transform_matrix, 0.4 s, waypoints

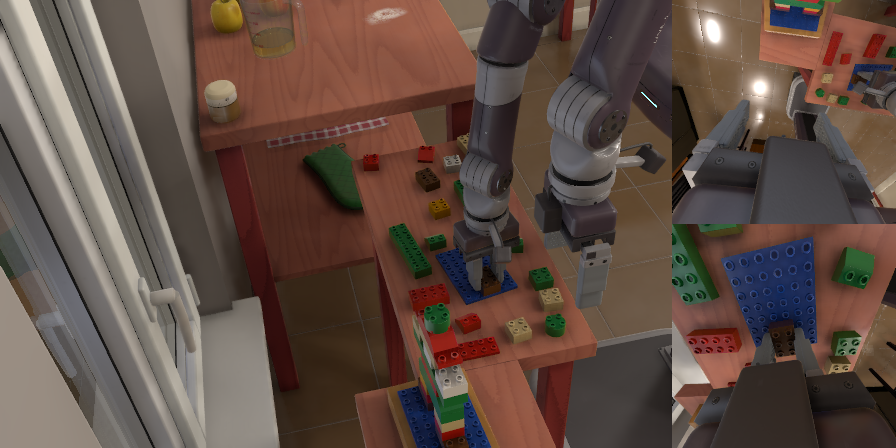R 378 44 787, 0 0 -100, -99 -17 0, 30. L 352 311 1059, 0 0 -100, 0 -100 0, 94. Base. Camera 656 958 1759, -3 -75 -65, -98 15 -12
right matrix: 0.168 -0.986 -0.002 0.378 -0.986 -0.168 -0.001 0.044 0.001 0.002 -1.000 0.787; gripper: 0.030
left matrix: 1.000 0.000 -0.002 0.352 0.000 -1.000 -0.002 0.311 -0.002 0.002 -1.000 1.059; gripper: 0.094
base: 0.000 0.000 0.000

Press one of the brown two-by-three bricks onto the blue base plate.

right matrix: 0.168 -0.986 -0.001 0.378 -0.986 -0.168 -0.001 0.044 0.001 0.002 -1.000 0.787; gripper: 0.047
left matrix: 1.000 0.000 -0.003 0.352 0.000 -1.000 -0.002 0.311 -0.003 0.002 -1.000 1.059
